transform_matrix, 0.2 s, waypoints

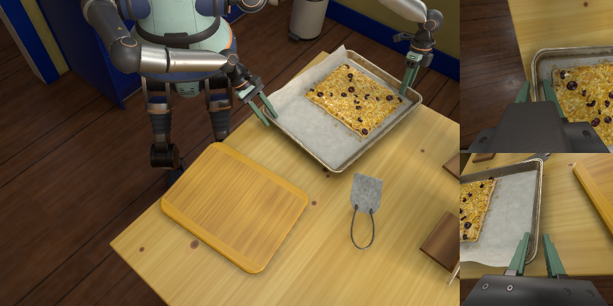R 343 282 38, 40 57 -72, 59 -76 -27, 27. L 238 753 35, 28 -3 -96, 60 -77 20, 27. Camera 1065 110 943, -55 3 -83, 6 100 0
right matrix: 0.703 0.587 0.402 0.343 0.313 -0.763 0.566 0.282 0.639 -0.272 -0.719 0.038; gripper: 0.027
left matrix: 0.748 0.603 0.278 0.238 0.634 -0.773 -0.030 0.753 0.197 0.199 -0.960 0.035; gripper: 0.027

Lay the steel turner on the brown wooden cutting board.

right matrix: 0.703 0.586 0.403 0.341 0.313 -0.764 0.564 0.277 0.638 -0.270 -0.721 0.047
left matrix: 0.756 0.592 0.278 0.235 0.623 -0.782 -0.030 0.754 0.200 0.196 -0.960 0.046
